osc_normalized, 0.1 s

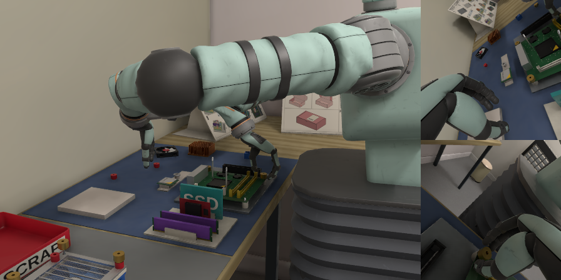R 277 -135 37, 0 -1 -100, -98 18 0, 23, tips 13 22 104, 20 56 105, 5 57 105. L 496 100 130, 0 0 -100, -35 94 0, 28, tips 13 -19 105, 20 -60 106, 6 -59 105. Base. Camera 82 979 449, 28 -92 -27, -96 -29 0

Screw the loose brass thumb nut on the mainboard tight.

[0.000, -0.001, 0.002, 0.000, 0.000, 0.000, 0.46, 0.003, 0.015, -0.001, 0.000, -0.010, 0.000, 0.000, -0.012, 0.000, 0.000, 0.000, 0.000, 0.000, 0.000, 0.000, 0.31, 0.000, 0.000, 0.000, 0.000, 0.000, 0.000, 0.000, 0.000, 0.000, 0.000, 0.000, 0.000]
